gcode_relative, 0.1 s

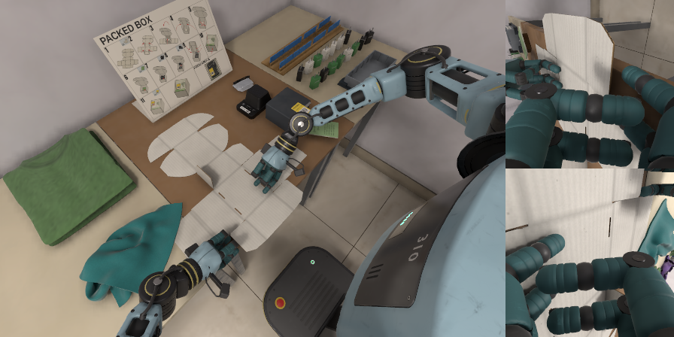R 419 -28 35, 0 78 -62, -1 62 78, 0, tips 19 -28 130, 19 -21 85, -19 -21 85, -19 -28 130. L 355 129 39, 1 -84 -54, 0 54 -84, 0, tips 19 35 131, 19 21 84, -19 21 84, -19 24 131. Base. Camera 209 186 654, 37 -35 -86, -71 -70 -2

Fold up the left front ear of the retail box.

T1 G91 G1 X0.0 Y0.0 Z0.0 A0.0 B0.0 C0.0 S11.3
T2 M100 (thumb) 0.0 -3.1 -0.3
